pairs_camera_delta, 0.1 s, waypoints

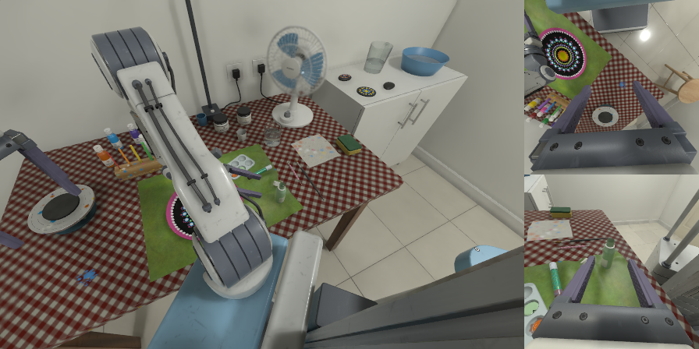R -15 35 662, 92 24 31, 3 75 -66, 62. L -320 55 307, 0 64 76, -34 72 -61, 80. Camera 631, 0 -64 -76

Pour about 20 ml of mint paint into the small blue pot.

R: position x=+18 y=+25 z=+29 rotation rx=+1.8 ry=-2.2 rz=-5.0 | L: position x=+0 y=+0 z=+0
